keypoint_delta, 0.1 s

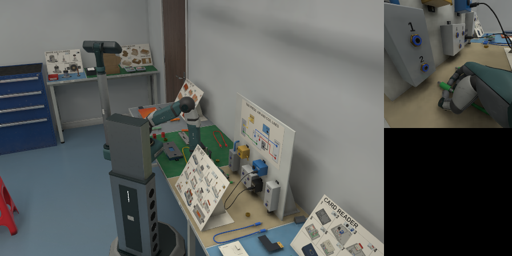R 214 1215 1776, 59 71 39, 55 0 -84, 7, tips 18 31 107, 18 62 108, 6 43 74. Base. Camera 2063, 0 44 90, 100 0 0

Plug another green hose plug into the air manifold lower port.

R499503501503500496498500504t499497500i500497500m500500500
